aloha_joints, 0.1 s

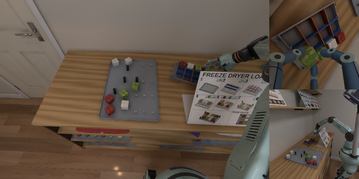R joints 23 53 64 35 60 -59, 651 -145 110, 23 42 -88, 90 24 35, 41, tips 0 -30 147, 21 12 145, -27 16 147. Torso joints 318. Base. Camera 39 221 698, 55 9 -83, 16 -99 0
[0.396, 0.927, 1.118, 0.613, 1.053, -1.035, 0.29, 0.000, -0.030, 0.147, 0.021, 0.012, 0.145, -0.027, 0.016, 0.147, 0.318, 0.000, 0.000, 0.000]

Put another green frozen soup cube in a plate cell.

[0.412, 0.941, 1.119, 0.664, 1.065, -1.088, 0.18, 0.000, -0.024, 0.145, 0.018, 0.010, 0.144, -0.020, 0.010, 0.144, 0.318, 0.000, 0.000, 0.000]
